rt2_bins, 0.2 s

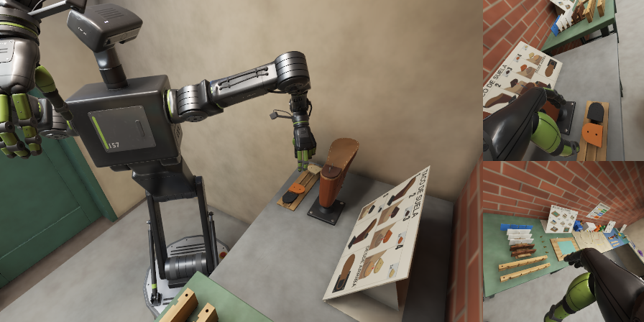R 425 35 607, 0 0 -100, 100 0 0, 96, tips 15 -12 123, 21 106 124, 4 106 125, -13 107 122, -28 104 102. L 27 582 169, 2 -1 -100, -100 4 -2, 74, tips 15 -2 124, 24 -91 126, 6 -91 126, -10 -40 66, -21 -39 59. Base. Camera 831 333 781, -82 2 -58, 9 99 -10

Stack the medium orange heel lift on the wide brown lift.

0 128 128 128 128 128 128 0 128 128 128 128 128 128 128 128 128 128 128 128 128 128 128 126 127 111 127 128 171 59 128 128 128 128 128 128 128 128 128 128 128 128 128 128 128 128 128 128
